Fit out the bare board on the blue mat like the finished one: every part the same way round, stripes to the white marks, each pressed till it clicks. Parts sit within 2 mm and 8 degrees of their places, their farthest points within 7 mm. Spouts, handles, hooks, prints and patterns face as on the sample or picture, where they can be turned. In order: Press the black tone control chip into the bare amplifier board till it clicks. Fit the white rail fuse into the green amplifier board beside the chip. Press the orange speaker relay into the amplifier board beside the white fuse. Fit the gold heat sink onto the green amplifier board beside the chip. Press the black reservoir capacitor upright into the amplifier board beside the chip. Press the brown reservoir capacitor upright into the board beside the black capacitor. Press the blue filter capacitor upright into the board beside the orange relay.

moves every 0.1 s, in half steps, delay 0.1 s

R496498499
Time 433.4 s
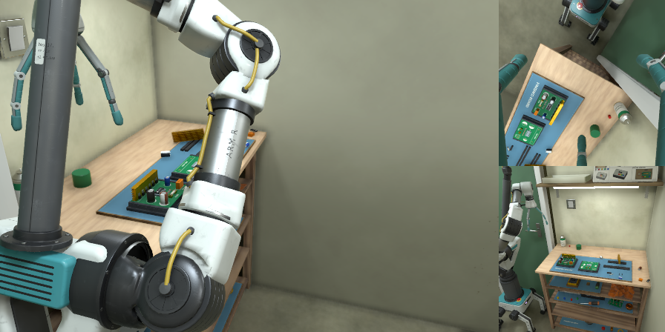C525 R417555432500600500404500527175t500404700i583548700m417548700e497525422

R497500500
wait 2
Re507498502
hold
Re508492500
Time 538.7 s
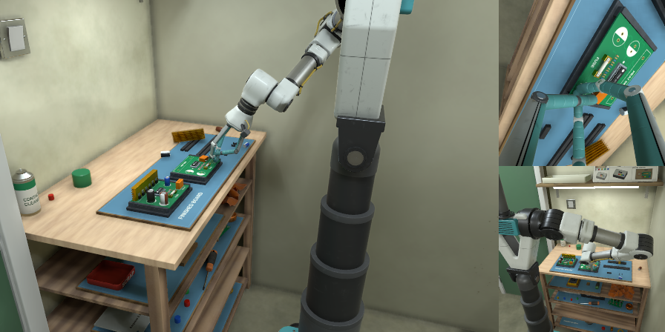C525 R475627546453588512415452522005t500515691i504496694m496496693e571528591

R494476500496502490500t500468506i517517504m482517504
R484464501489504474500m491509501
R479464504482506456500t500487502i504503500m497503500
R470468507475506443500t500496501m502500500
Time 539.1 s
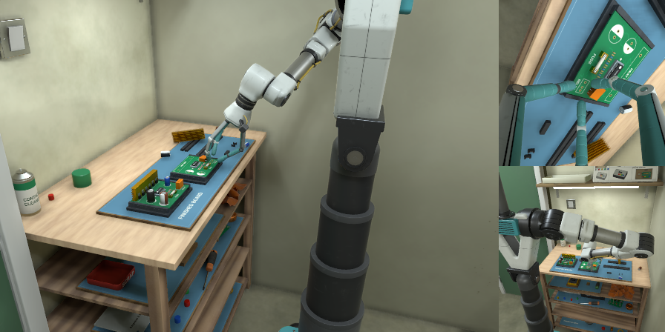C525 R475624547461592510412460525036t500478699i522513700m478513700e568525592

R469478505473506435500t500500501m502499500
R467484504471508430500t500502500i499499500m501499500
R467488501471508427500
R466492502471508427500e355512462
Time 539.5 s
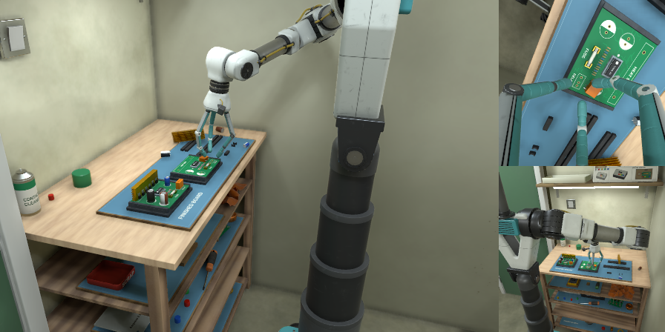C525 R472622548493600498405494531035t500476700i521512700m480512700e554525591

R466494502473508426500
R467496504473508426500
R469498502477508430500
R475500502480506439500
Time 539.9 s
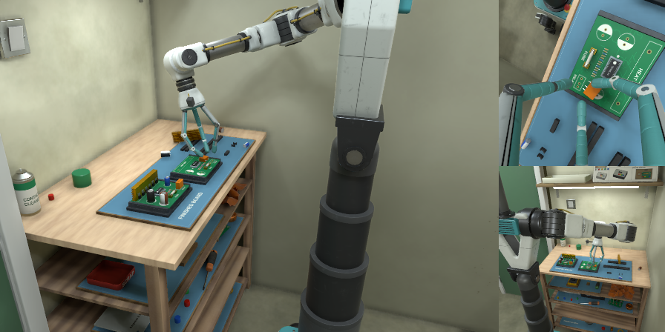C525 R468621549535592482414539533034t500477700i520512700m480511700e529528583

R479502504484506446500
R486500503488504459500
hold
hold
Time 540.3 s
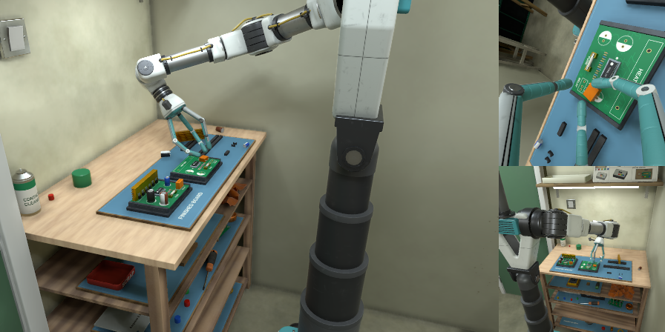C525 R465620549563572471434569529034t500477700i520512700m480511700e506534566

hold
R503498500503500500500
hold
hold
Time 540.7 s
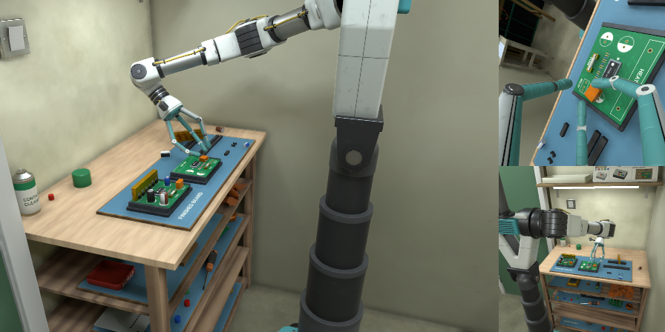C525 R465620549566569470437572529034t500477700i520512700m480511700e503534563

R501506496500502500500
R504514496e490500490
R504520496500502500500e485498487
R503520497e483498486
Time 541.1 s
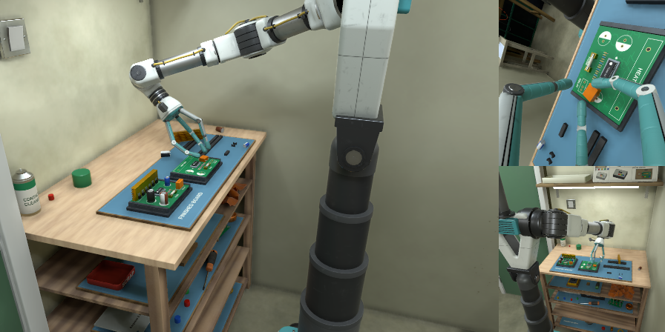C525 R465621549566569470437572529034t500477700i520512700m480511700e503535562

R500516497
R501512496
R501506496
hold
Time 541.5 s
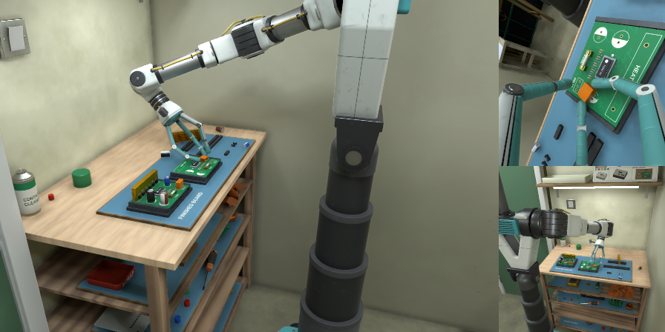C525 R465625549566569470437572530034t500477700i520512700m480511700e501534560

hold
Rm500502500
hold
Ri501502500
R503500497t500506499i496498500m504499500
hold
R504502496t500505500m504499500
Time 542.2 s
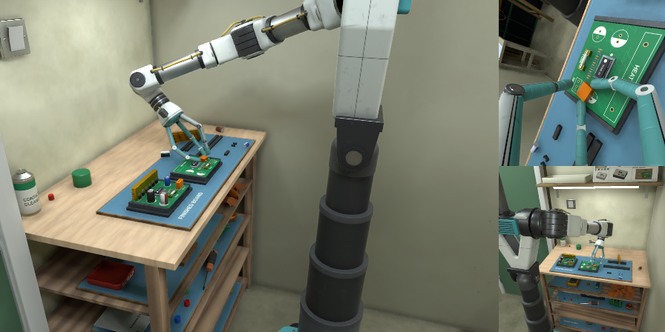C525 R465625549565569470437572530027t500482699i518510700m482509699e501535560

R504502496t500504500i501501500m499502500
Rt500504501
Rt500505500
Rt500505500
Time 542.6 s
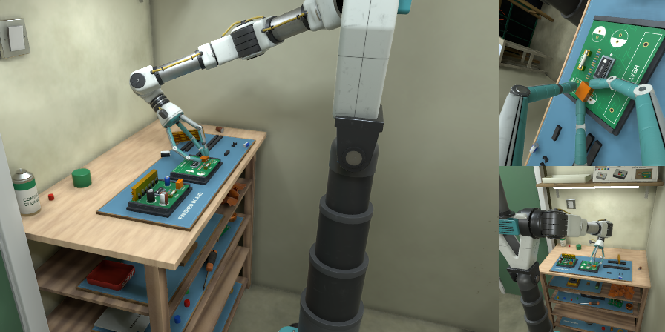C525 R465626548565569470437572530023t500486700i518509699m482508699e501535560

Rt500506500
Rt500505500
Rt500505500
Rt500505500
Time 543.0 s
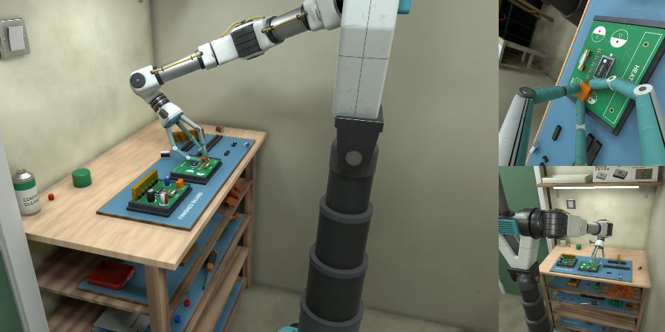C525 R465626548565569470437572530018t500493700i518509699m482508699e501535560

Rt500504498i494498498m505500499
Rt500508496i487494496m512496497
Rt500512494i481491494m518492494
Ri482492494
Rt500510496
Rt500509497
Rt500508497m518494494
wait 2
R503492497
R503484497
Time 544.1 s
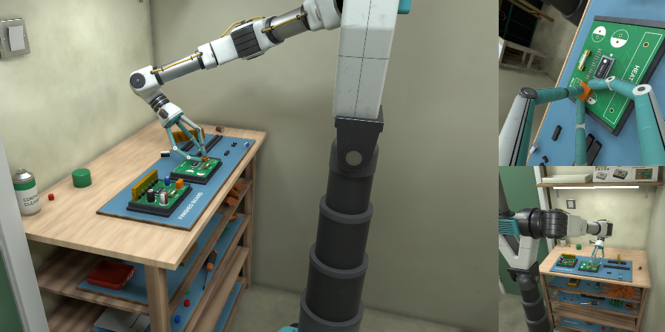C525 R465626548566569470437572529013t500497697i516507699m483507698e501535560

R503472497i482494494
R503466497t500502500i486497496m513497496
R503462497
R503464497m514497496e501476513
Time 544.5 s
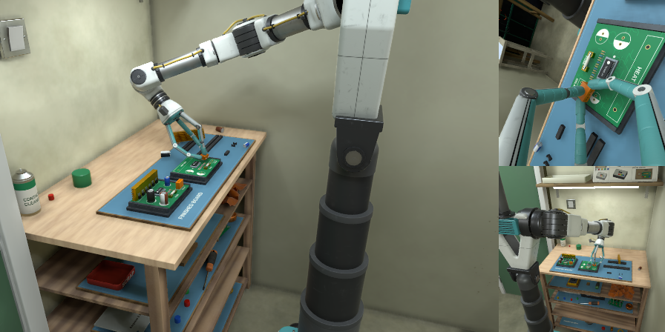C525 R465622548565569470437572530013t500498697i516508699m483507698e502533562

R503474497
R503484497
hold
R501496499t500502500m514498496
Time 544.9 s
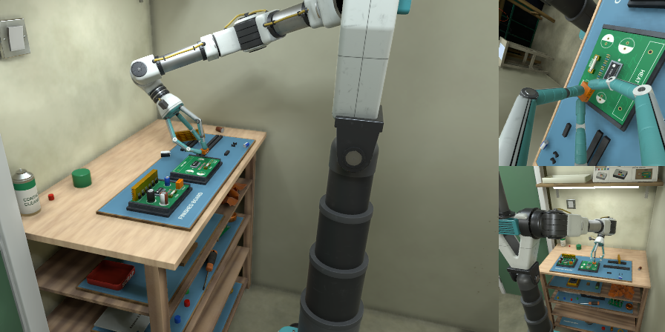C525 R466618548565569470437572530013t500498698i516508699m483507698e503530565

Rm515498496
Ri485497495
R503494503503500511500t500500499i487498496m512498496e517484523
R507492513511500531500i488499497m511498497
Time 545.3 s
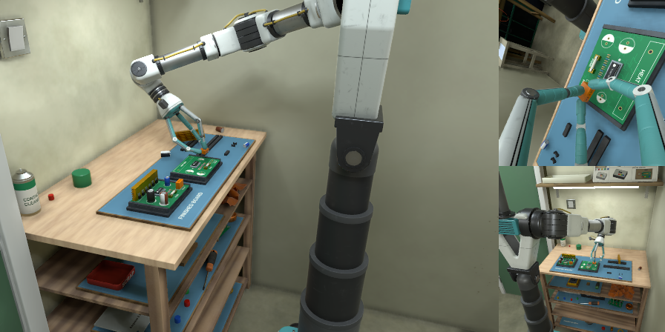C525 R465618548565569470437572530014t500498698i517508699m483508699e504529565

R512490524516498551500t500499500
R518492530520496567500t500501500i487498496m513498496
R518496533521494577500i485497495m514497495
R516500531523494581500
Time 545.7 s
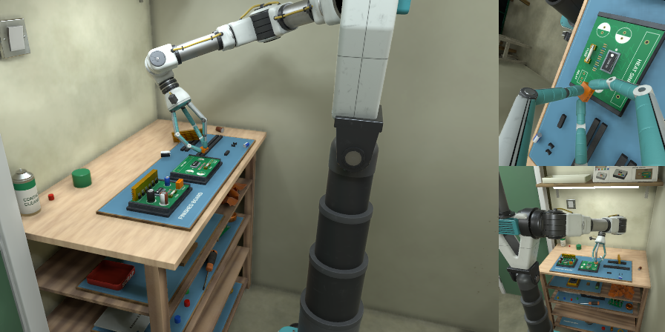C525 R466619553547585477421552534014t500497698i517509699m483508699e518523579

R516502531526494581500i486497496m514498496e673466566
R517504529528494581500
R515506527527492580500
R515508524526492575500
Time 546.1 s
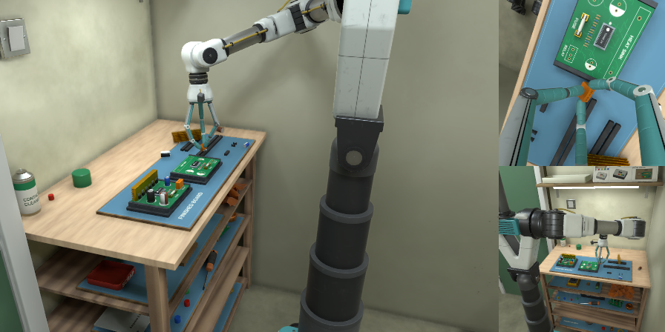C525 R465621561502600492406504535014t500498698i516509699m483508698e547518592

R514508526526492570500
R511512523524494563500
R511516520523494558500m513498496
R510520516520494550500
